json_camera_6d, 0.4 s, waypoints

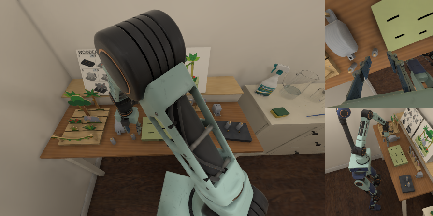R -166 128 711, 1 63 78, 99 8 -7, 52. Base. Camera 746, 0 -63 -78
{"arm": {"position": [-0.166, 0.128, 0.711], "rotation": [0.108, -0.776, 0.622, 0.994, 0.080, -0.072], "gripper": 0.052}, "base": [0.000, 0.000, 0.000]}

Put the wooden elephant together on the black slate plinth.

{"arm": {"position": [-0.185, 0.140, 0.722], "rotation": [0.107, -0.775, 0.623, 0.994, 0.086, -0.064], "gripper": 0.052}, "base": [0.000, 0.000, 0.000]}
